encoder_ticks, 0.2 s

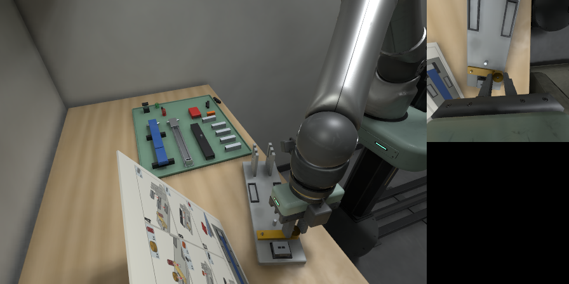R joints -11 46 23 86 -21 53 -44, 569 264 46, 0 1 -100, -100 9 0, 23. Torso joints 486. Camera 801 447 469, -26 -74 -62, -94 35 -2
1922,2566,2314,3024,1815,2649,1544,23,486

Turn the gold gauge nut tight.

1873,2556,2236,3022,1884,2641,1819,0,486
